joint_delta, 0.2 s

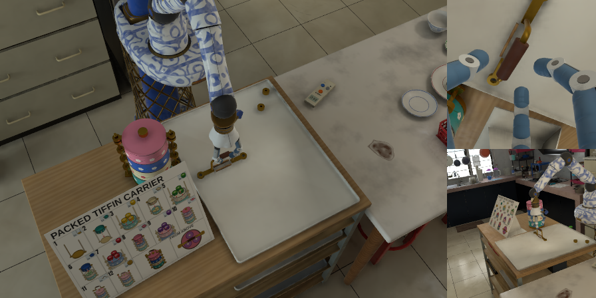R joints -4 40 -11 95 10 45 -11, 557 -32 101, 1 0 -100, 100 0 1, 46, tips 0 -45 146, 21 12 149, -20 12 150. Torso joints 581. Base. Camera 1308 -420 1419, -49 25 -84, 46 89 -1

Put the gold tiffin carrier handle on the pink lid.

R500500500500500500500485t500500500i489494497m511493497
